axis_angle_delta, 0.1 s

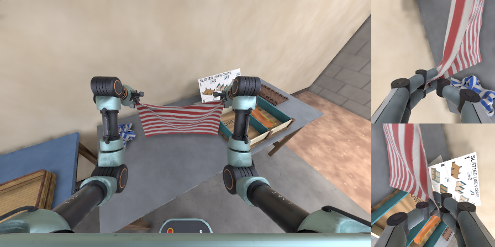R 655 -201 336, 67 0 -75, 75 0 67, 0, tips 0 -3 145, 12 3 148, -12 1 146. L 655 261 338, 67 0 -74, -74 0 -67, 0, tips 0 2 143, 12 -1 146, -12 -1 146. Base. Head 0 48. Camera 131 0 738, 67 0 -74, 0 -100 0

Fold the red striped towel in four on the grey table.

right position: 0.0 -0.1 -0.2; thumb: 0.0 2.9 -2.0; index: 0.0 -2.6 -1.6; middle: 0.0 -2.2 -1.3
left position: 0.0 0.0 -0.1; rotation: 0.76 -0.10 -0.64 0.1; thumb: 0.0 -2.5 -1.7; index: 0.0 2.2 -1.4; middle: 0.0 2.2 -1.3
base: 0.0 0.0 0.0
